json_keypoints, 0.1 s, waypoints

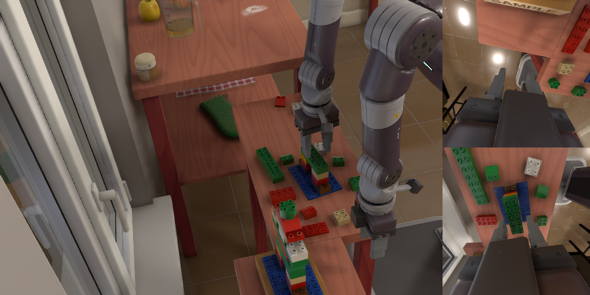R 376 6 871, 0 0 -100, -99 -16 0, 44. L 340 297 842, -1 0 -100, 3 -100 0, 45. Base. Camera 656 958 1759, -3 -75 -65, -98 15 -12
{"right": {"points": [375.5, 6.2, 991.2, 407.3, 11.6, 871.3, 344.0, 1.1, 871.2]}, "left": {"points": [340.9, 296.8, 961.8, 341.3, 264.1, 841.8, 339.3, 329.3, 841.8]}, "base": [0.0, 0.0, 0.000]}

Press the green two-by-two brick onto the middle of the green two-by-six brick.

{"right": {"points": [363.3, 12.9, 1009.8, 395.3, 17.8, 889.9, 332.1, 7.3, 889.7]}, "left": {"points": [340.2, 296.4, 961.8, 340.8, 264.3, 841.6, 339.4, 329.4, 841.9]}, "base": [-0.2, -0.2, 0.000]}
